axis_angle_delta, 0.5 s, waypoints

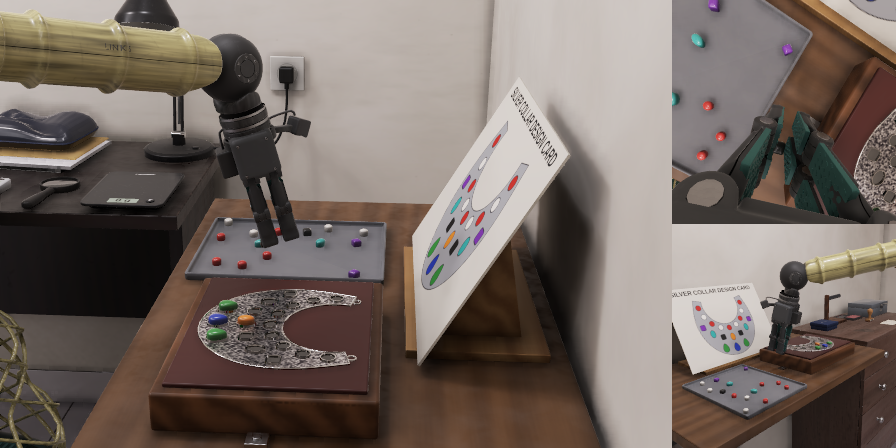R 781 -170 937, 23 11 -97, 40 -91 -1, 13. Base. Camera 1123 -1292 1380, -21 91 -35, 97 23 1

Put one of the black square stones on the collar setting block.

position: 2.7 -12.2 1.5; rotation: -0.08 0.01 -1.00 9.1; gripper: 0.8
